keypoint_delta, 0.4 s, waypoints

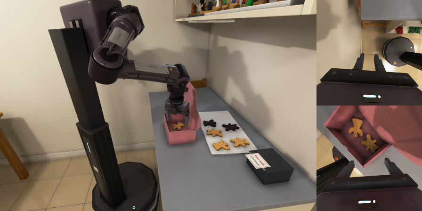R 72 461 711, 4 98 17, 86 6 -51, 92. L -327 422 1404, 30 95 1, 2 0 -100, 30. Base. Camera 607, -3 46 89, 100 6 0

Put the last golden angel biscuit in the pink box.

R551494425492499498498502508 L502500501499500499499500499 B500500500
